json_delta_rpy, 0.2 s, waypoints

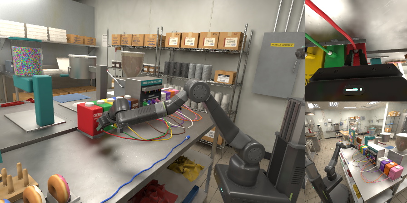R 853 -7 61, 60 -37 -70, 52 86 -1, 16. Base. Camera 510 891 471, 7 -97 -25, -99 -9 7

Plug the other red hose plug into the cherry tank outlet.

{"arm": {"position": {"x": 15.3, "y": -9.0, "z": 2.3}, "rotation": {"roll": -0.8, "pitch": -1.9, "yaw": 0.5}, "grip": 0.00}, "base": {"forward": -0.4, "left": 0.1, "turn_left": 0.0}}
